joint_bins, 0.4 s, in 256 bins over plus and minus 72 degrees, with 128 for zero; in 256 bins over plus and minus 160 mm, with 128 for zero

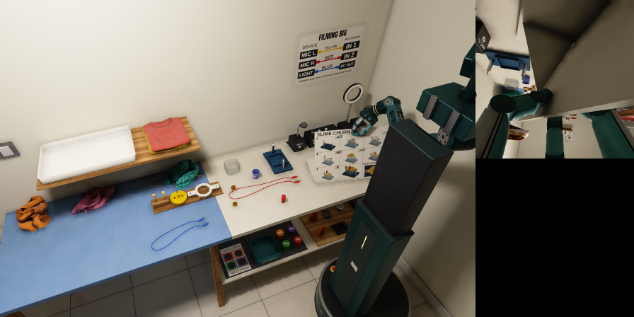R joints -72 37 78 32 -85 -158, 92 520 1058, -67 -3 -74, -24 -94 26, 0, tips 0 -12 152, 6 4 152, -4 2 151. Torso joints 788. Base. Camera -983 -598 2196, 24 69 -68, 93 -35 -2

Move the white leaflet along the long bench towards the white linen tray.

127 122 155 130 108 136 49 128 128 128 128 128 128 128 128 128 128 128 128 128
